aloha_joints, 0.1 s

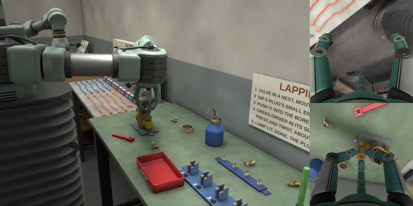R joints 85 20 -85 95 -133 115 142, 498 -52 110, 0 -1 -100, 27 96 -1, 27, tips 0 -22 147, 19 11 147, -18 10 146. L joints 86 94 -62 138 -121 133 -92, 248 409 221, 0 0 -100, 0 -100 0, 142, tips 0 82 147, 71 -41 147, -71 -41 147. Torso joints 251. Base. Camera 104 -958 468, 40 86 -32, 90 -43 -3
[1.493, 1.640, -1.081, 2.416, -2.106, 2.321, -1.605, 1.00, 0.000, 0.082, 0.147, 0.071, -0.041, 0.147, -0.071, -0.041, 0.147, 1.479, 0.345, -1.486, 1.654, -2.320, 2.003, 2.481, 0.19, 0.000, -0.022, 0.147, 0.019, 0.011, 0.147, -0.018, 0.010, 0.146, 0.251, 0.000, 0.000, 0.000]

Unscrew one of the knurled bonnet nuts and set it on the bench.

[1.493, 1.640, -1.080, 2.416, -2.106, 2.321, -1.605, 1.00, 0.000, 0.082, 0.147, 0.071, -0.041, 0.147, -0.071, -0.041, 0.147, 1.434, 0.340, -1.432, 1.651, -2.394, 2.067, 2.835, 0.19, 0.000, -0.022, 0.147, 0.019, 0.011, 0.147, -0.018, 0.010, 0.146, 0.251, 0.000, 0.000, 0.000]
